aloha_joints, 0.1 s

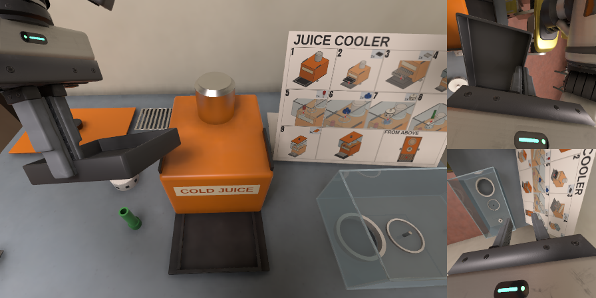R joints 130 70 -93 107 -71 112 -51, 368 -340 348, 16 0 -99, 99 2 16, 40. L joints 102 53 -78 122 -37 101 -23, 233 154 279, -54 -19 -82, -83 27 49, 2. Torso joints 297. Base. Head 0 51. Camera 116 0 445, 63 0 -78, 0 -100 0
[1.774, 0.933, -1.363, 2.124, -0.637, 1.768, -0.406, 0.02, 2.272, 1.228, -1.616, 1.869, -1.245, 1.957, -0.890, 0.37, 0.297, 0.000, 0.000, 0.000, 0.000, 0.889]

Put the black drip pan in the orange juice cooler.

[1.826, 0.776, -1.343, 2.148, -0.609, 1.645, -0.238, 0.00, 2.272, 1.229, -1.616, 1.870, -1.245, 1.956, -0.890, 0.37, 0.297, 0.000, 0.000, 0.000, 0.000, 0.889]
